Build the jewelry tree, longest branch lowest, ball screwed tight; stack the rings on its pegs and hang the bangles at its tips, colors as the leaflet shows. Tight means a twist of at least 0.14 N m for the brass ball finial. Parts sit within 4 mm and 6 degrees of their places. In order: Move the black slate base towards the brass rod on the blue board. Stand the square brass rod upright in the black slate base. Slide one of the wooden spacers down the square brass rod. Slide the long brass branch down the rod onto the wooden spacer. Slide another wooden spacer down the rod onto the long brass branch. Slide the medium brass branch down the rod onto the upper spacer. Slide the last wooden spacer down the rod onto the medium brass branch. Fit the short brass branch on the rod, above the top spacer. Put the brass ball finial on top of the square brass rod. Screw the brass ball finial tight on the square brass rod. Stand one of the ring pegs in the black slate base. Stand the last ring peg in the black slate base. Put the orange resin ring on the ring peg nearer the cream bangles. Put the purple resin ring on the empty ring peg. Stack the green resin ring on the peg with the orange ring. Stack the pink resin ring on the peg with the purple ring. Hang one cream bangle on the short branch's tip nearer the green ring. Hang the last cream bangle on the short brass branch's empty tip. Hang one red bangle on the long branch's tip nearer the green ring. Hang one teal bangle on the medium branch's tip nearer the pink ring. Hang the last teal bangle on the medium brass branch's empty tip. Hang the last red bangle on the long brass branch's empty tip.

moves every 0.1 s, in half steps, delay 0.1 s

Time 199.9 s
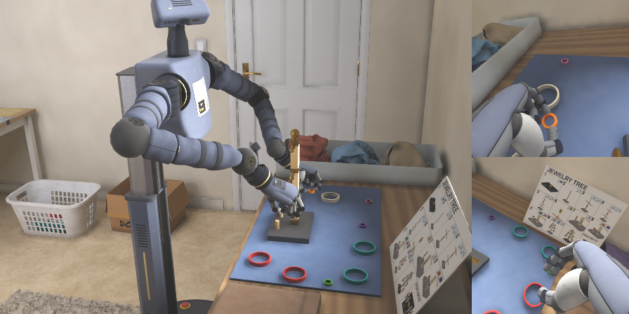C520 R527667579504596529599500486026t515526624i523568625m506567625r490541566l478539559e432594537 L560709701516592464409500460011t518472606i518436608m506456566r490458558l478459553e517633780

L401496468500506500500e485522494
L406494462500506500500e489528484
L415492446499506502500
L428490433499506502500
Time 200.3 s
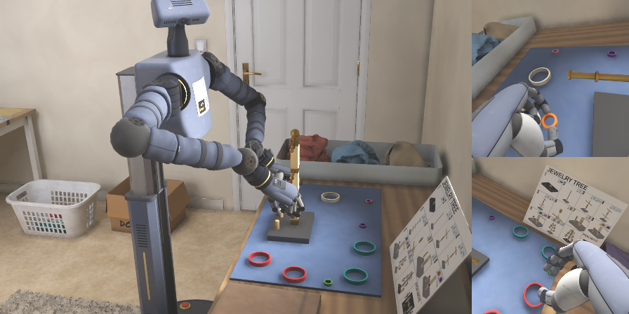C520 R527667579504596529599500486026t515526624i523568625m506567625r490541566l478539559e432594537 L539707693515592464407500464011t518471606i518436608m506455565r490458558l478459553e513639778

L454488418502508501500e512544434
L482488408502508501500t499500499i500503499m500501501e523536420
L498492410500508500500m500501502r500500501l501500501e524530423
L502500424500506500500r500501502e518522433
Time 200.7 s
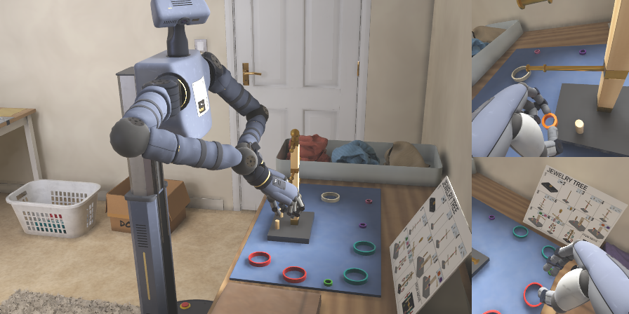C520 R527667579504596529599500486026t515526624i523568625m506567625r490541566l478539559e432594537 L531704677512592463405500468011t518472606i518436608m506455565r490458558l478459553e515649764

L502512451500504500500m500500502l501500502
L499522474
L500518490
L501508498
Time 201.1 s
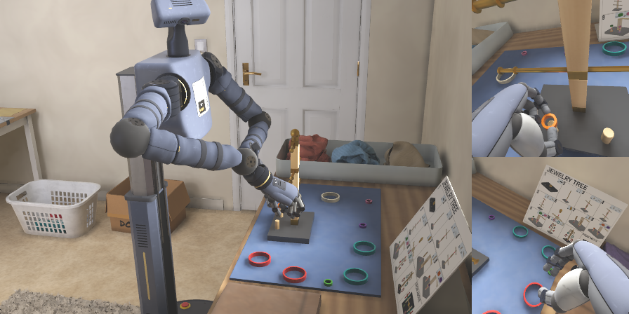C520 R527667579504596529599500486026t515526624i523568625m506567625r490541566l478539559e432594537 L531707665511592463404500471011t517472606i518436608m506456568r490459560l479459555e517653754

hold
hold
L499508502498500499500
L498514503497500498500
L500518503497500498500
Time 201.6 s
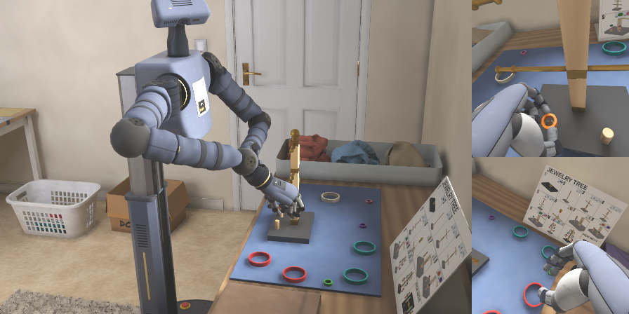C520 R527667579504596529599500486026t515526624i523568625m506567625r490541566l478539559e432594537 L531707665511592462404500471011t517472606i518436608m506456568r490459560l479459555e516653754

L502522501
L500528500
L498530499
L500526500
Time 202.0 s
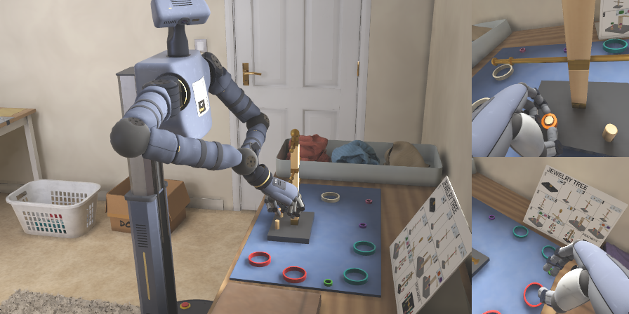C520 R527667579504596529599500486026t515526624i523568625m506567625r490541566l478539559e432594537 L531712665512591461404501471011t517472606i518436608m506456568r490459560l479459555e515655754

L500520500e504498498
hold
hold
hold
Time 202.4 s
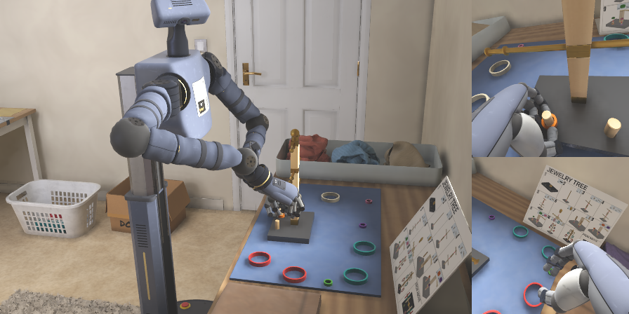C520 R527667579504596529599500486026t515526624i523568625m506567625r490541566l478539559e432594537 L531716665512591461404501471011t517472606i518436608m506456568r490459560l479459555e514655753

Li500501499
Li500501500
Lt500502500i500499500
Lt500504501i500497500
Lt500505501i500496499
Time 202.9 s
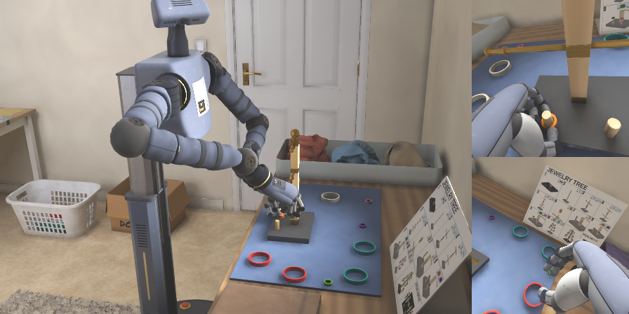C520 R527667579504596529599500486026t515526624i523568625m506567625r490541566l478539559e432594537 L531715665512591461404501471013t517473606i517435608m506456568r490459560l479459555e514655753

Lt499506501i499492500m500500502r500500501l500501501
Lt499506501i499494500m500500504r500500502l500500502
Lt499505500m500500505l500500502
Lr500500502l500500502
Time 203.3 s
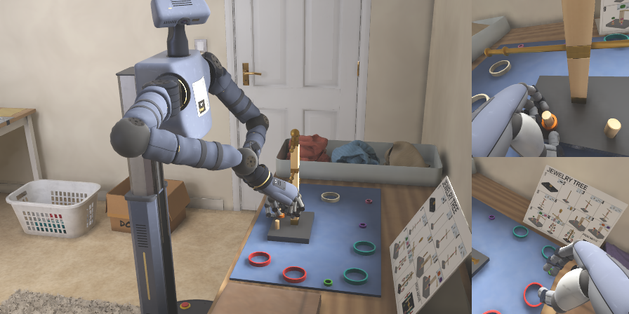C520 R527667579504596529599500486026t515526624i523568625m506567625r490541566l478539559e432594537 L531715665512591461404501471023t517480607i517428608m506456571r490459562l478460556e514655753

Lt499503499m500500502r500500502
Lm500500501r500500502l500500502
Lt500501500r500500502
Lt501500500m500500501l500500501
Lr500501501
L499488502r500501501l501501501
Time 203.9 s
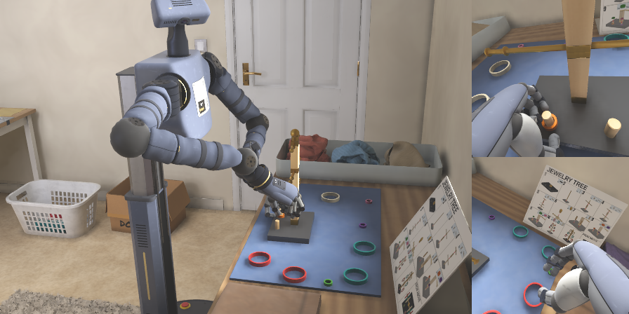C520 R527667579504596529599500486026t515526624i523568625m506567625r490541566l478539559e432594537 L531715665512591461404501471026t516482606i517427608m506456574r490459565l478460559e514655753

L499464504t500498500
L492450524500502500500t499498500i500502499m500500499l501501500
L479452557500506500500t499497500i500500499m500501500e503466562
L473464582498508499500t499499500i500502500e495454586
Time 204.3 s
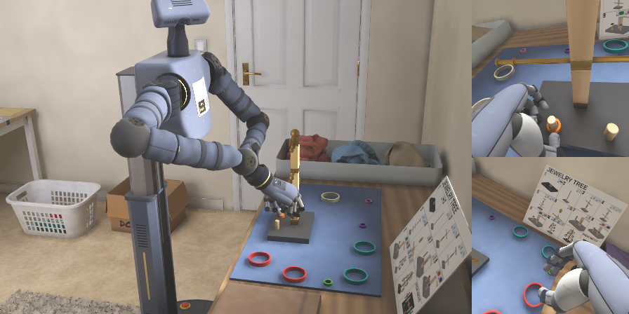C520 R527667579504596529599500486026t515526624i523568625m506567625r490541566l478539559e432594537 L530709667512591461404501472024t517481606i517427608m506456574r490460566l479461559e515653757

L475480596497508500500t500497499i500504499m500500498r500500498l500500498e482446600
L496490595497508500500t500501500i500500501m500499500r500500501l500500501e481434601
L532496587497510500500t500497500i500502500m500500499r500500499l500499500e487420593
L566498565497510500500t501499501i500498501m500500501r500500501l500500501e497420570
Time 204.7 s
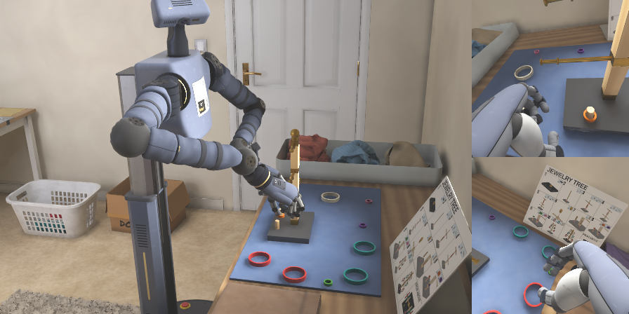C520 R527667579504596529599500486026t515526624i523568625m506567625r490541566l478539559e432594537 L526702687510591459403501478020t516479606i517430607m506456573r490460565l479461558e512642777

L589500542497510500500i500499500m500500501e507432543
L601502522497508500500r500500501e516450519
L605502507498508499500e523466503
L604500491500508500500e531478486
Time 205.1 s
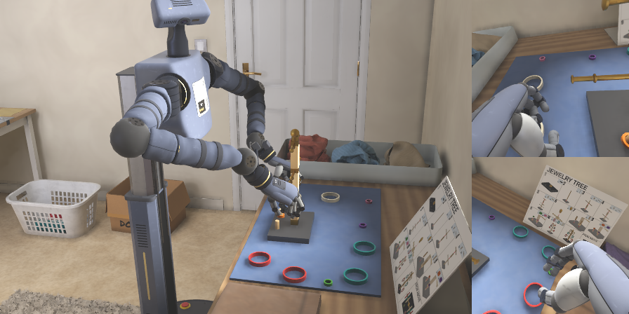C520 R527667579504596529599500486026t515526624i523568625m506567625r490541566l478539559e432594537 L544702697507590457401500485020t517477607i517429608m506456574r490460566l479461559e513628787

L599502475499508502500e538488473
L596502460497506500500e543496460
L590502448498506499500e547502448
L584504436498506499500e549506439
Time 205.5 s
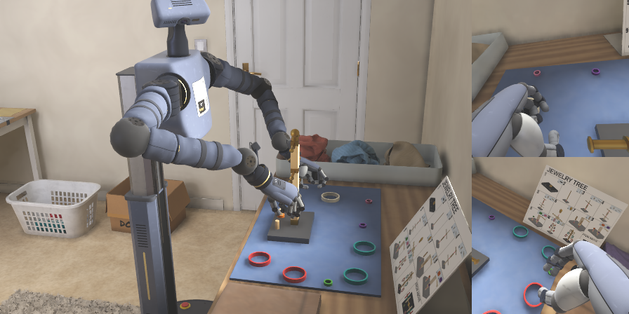C520 R527667579504596529599500486026t515526624i523568625m506567625r490541566l478539559e432594537 L566702692504589455400499491020t517477607i517429608m506456574r490460566l479461559e521625781

L576508430498506499500e549506432
L570508425498506499500
L566510420500506500500
L561512416500506500500
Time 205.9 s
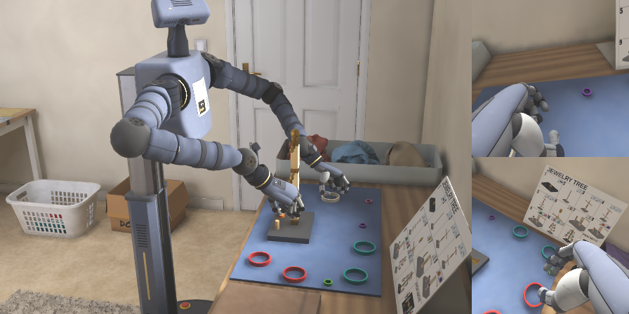C520 R527667579504596529599500486026t515526624i523568625m506567625r490541566l478539559e432594537 L583703677501589454400500496020t517477607i517429608m506456574r490460566l479461559e532627766

L555512414498506499500e534500408
L550514417498506499500
L544516428
L533518447501502498500
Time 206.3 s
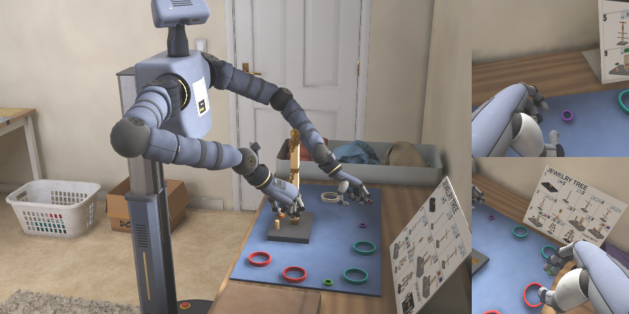C520 R527667579504596529599500486026t515526624i523568625m506567625r490541566l478539559e432594537 L596706658499588453400499501020t517477607i517429608m506456574r490460566l479461559e539629745

L520522467
L509520484
L502512497498500499500
hold
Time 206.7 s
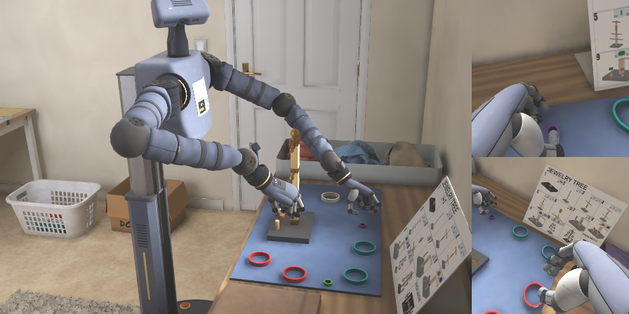C520 R527667579504596529599500486026t515526624i523568625m506567625r490541566l478539559e432594537 L601709649498589453400500502020t517477607i517429608m506456574r490460566l479461559e540631733

L499504502500500500500
hold
hold
L500526500500496500500
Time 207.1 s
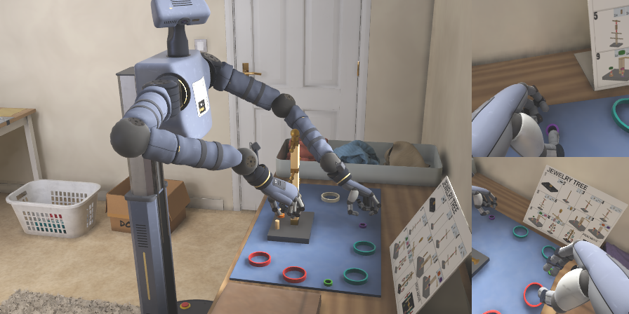C520 R527667579504596529599500486026t515526624i523568625m506567625r490541566l478539559e432594537 L601710649499588453400500503020t517477607i517429608m506456574r490460566l479461559e540631733

L500550500500494500500
L500556500
L501546498
L500528500
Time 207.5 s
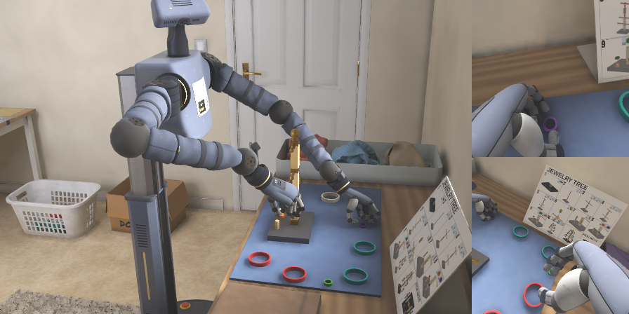C520 R527667579504596529599500486026t515526624i523568625m506567625r490541566l478539559e432594537 L601718649500588453400500500020t517477607i517429608m506456574r490460566l479461559e537636729

hold
hold
Lt499496500i500504500
Lt499495500i500505500
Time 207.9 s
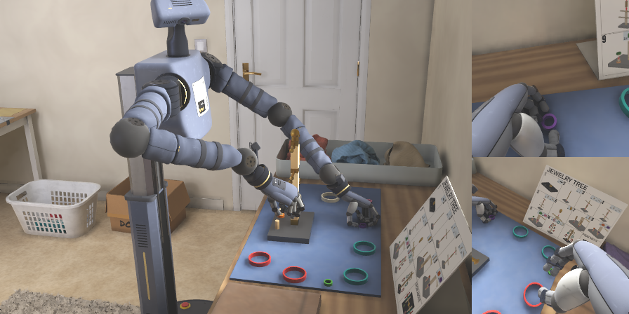C520 R527667579504596529599500486026t515526624i523568625m506567625r490541566l478539559e432594537 L601720649500588453400500500020t518477607i517429607m506456574r490460566l479461559e535638727

hold
Lt500497500i501505500
Li501505500
Lt500498500i501505500
